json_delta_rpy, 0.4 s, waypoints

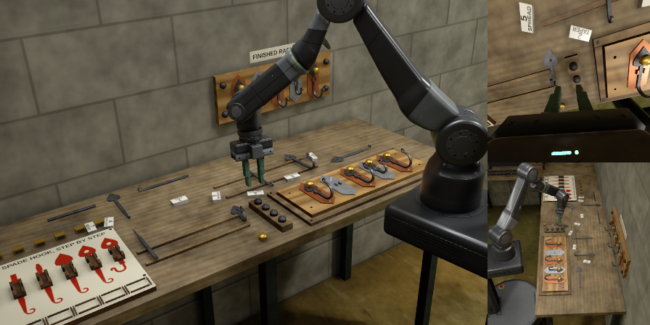R 495 275 909, -12 4 -99, -35 -94 0, 28. Base. Camera -457 1108 1572, 69 -58 -43, -66 -75 -5

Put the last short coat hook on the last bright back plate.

{"arm": {"position": {"x": 9.3, "y": 46.9, "z": -40.5}, "rotation": {"roll": 0.5, "pitch": 0.7, "yaw": -1.9}}}
